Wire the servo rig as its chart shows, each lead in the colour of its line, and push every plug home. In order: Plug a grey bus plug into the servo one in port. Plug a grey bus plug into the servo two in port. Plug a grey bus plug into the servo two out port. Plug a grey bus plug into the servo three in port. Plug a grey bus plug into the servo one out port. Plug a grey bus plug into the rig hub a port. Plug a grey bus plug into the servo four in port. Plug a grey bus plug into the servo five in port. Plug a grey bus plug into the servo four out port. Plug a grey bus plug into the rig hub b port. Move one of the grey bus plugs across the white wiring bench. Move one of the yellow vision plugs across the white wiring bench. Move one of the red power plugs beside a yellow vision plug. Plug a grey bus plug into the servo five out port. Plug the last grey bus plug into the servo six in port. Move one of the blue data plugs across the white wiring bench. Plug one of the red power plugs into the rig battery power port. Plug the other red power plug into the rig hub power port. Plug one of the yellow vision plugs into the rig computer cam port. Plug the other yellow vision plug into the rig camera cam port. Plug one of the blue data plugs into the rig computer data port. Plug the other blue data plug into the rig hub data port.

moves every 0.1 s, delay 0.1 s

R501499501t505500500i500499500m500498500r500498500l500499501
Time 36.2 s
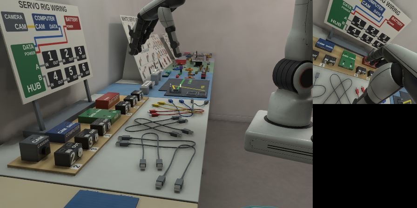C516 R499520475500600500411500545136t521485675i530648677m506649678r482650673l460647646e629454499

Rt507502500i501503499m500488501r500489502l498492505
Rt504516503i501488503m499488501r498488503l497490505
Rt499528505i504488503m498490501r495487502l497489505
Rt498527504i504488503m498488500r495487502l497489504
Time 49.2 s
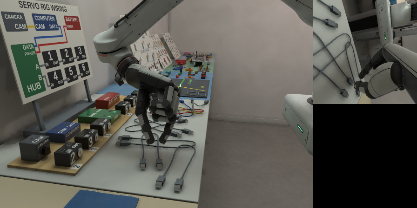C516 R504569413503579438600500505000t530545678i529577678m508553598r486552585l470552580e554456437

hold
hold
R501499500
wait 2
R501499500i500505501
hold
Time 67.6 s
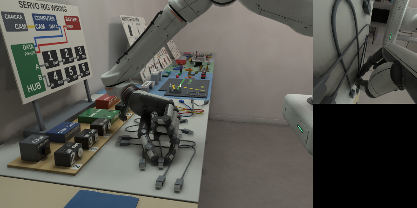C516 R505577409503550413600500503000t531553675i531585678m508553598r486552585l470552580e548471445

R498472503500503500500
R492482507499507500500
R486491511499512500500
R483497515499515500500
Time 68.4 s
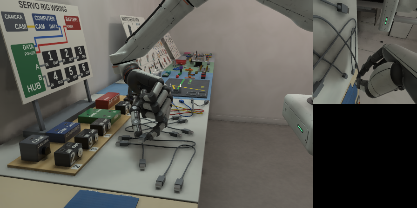C516 R491566418474550417595501470000t531553675i531585678m508553598r486552585l470552580e553465454

R476499517500518501500
R475499517500518501500
R474499517500519500500
R473499517500519500500
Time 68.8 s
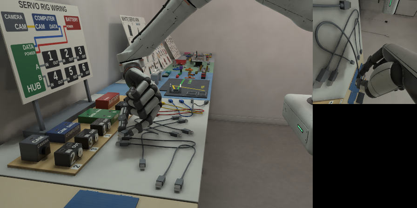C516 R479566425453549427584500446000t531553675i531585678m508553598r486552585l470552580e555465458

R473498518500518500500
R472498518501517501500
R473499517501517501500
R478500514500514501500
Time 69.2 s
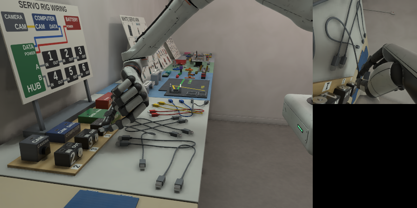C516 R465566434435550442567500426000t531553675i531585678m508553598r486552585l470552580e556465461

R485502510500510500500
R491507506501506500500
R496511502501503501500
R500510500
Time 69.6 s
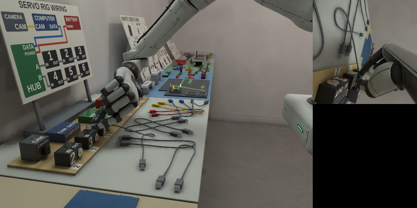C516 R458568438429550450557500418000t531553675i531585678m508553598r486552585l470552580e556466462

R501506500500501500500
R501505500
hold
hold
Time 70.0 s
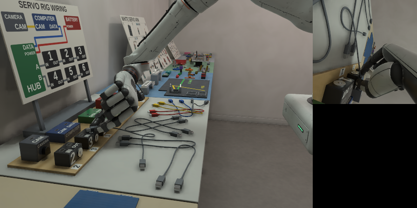C516 R458571438428550451556500417000t529553675i531585678m508553598r486552585l470552580e555468462

R501503499
R501504499
hold
hold
hold
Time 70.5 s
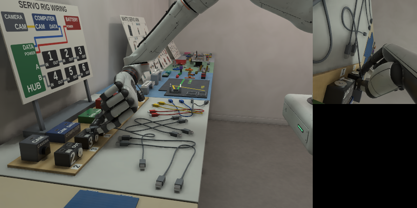C516 R458571438428550451556500417000t528553675i531585678m508553598r486552585l470552580e555468462

Rt499518494i499489496
Rt498520493
Rt498519494i499488496
hold
Rt503515495i499486496
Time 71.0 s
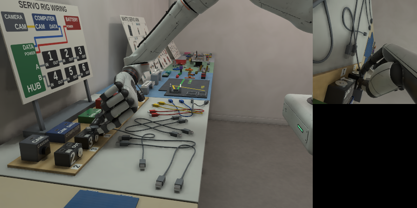C516 R458571439428550452556500417000t524557674i531587679m508553598r486552585l470552580e555468462

Rt506515495
Rt508514495
hold
hold
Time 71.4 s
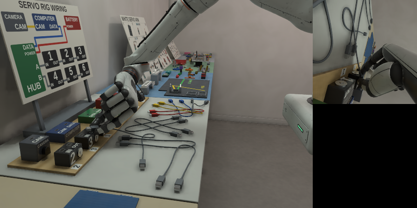C516 R458571438428550452556500417000t526557675i531587679m508553598r486552585l470552580e555468462

hold
R506492501500501499500
R510483503500503498500
R511484505500507495500
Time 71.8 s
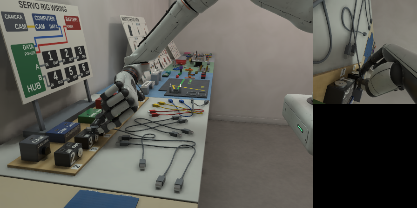C516 R459570439428550452555499417000t529557675i532588679m508553598r486552585l470552580e556467462

R512493504500511491500
R511499504501513490500
R510501504501514490500
R510502503501514490500
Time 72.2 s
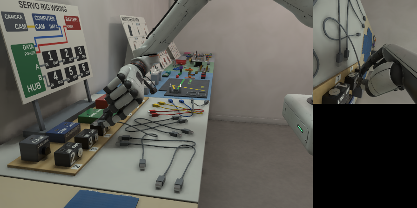C516 R463567442428560466539494408000t529557675i532588679m508553598r486552585l470552580e563455460

R511503503501514489500
R511503504502514490500
R510503505503514491500
R510502504503515491500
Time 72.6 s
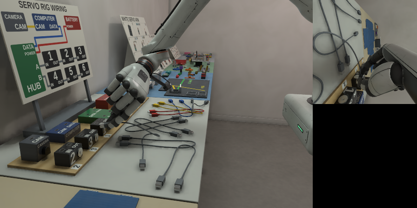C516 R468570445432571483516492402000t529557675i532588679m508553598r486552585l470552580e567447457

R511502504503515491500
R511503505503515491500
R510503505503514492500
R506504504503512493500
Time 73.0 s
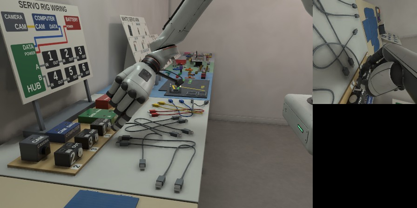C516 R472572447439579499496495400000t529557675i532588679m508553598r486552585l470552580e571442453

R501504504503509495500
R492505504
R487505504501502499500
R489503503
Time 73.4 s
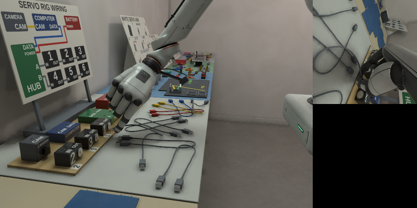C516 R471575450446584509482499402000t529557675i532588679m508553598r486552585l470552580e571442451

R494499501500500501500
R496494501500500503500
R498492501501500505500
R498491501501500506500
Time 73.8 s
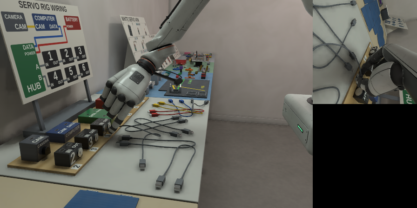C516 R467574451445583510481499402000t529557675i532588679m508553598r486552585l470552580e571442451

R497492501501500506500
R495493502501500505500
R494495502501500505500
R495496501502500506500
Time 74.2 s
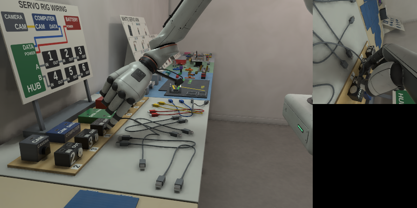C516 R465571451438578511481499402000t531557675i532588679m508553598r486552585l470552580e572441451

R498498500502500506500
R498497500501500506500
R496497501501500506500
R497498501501500506500
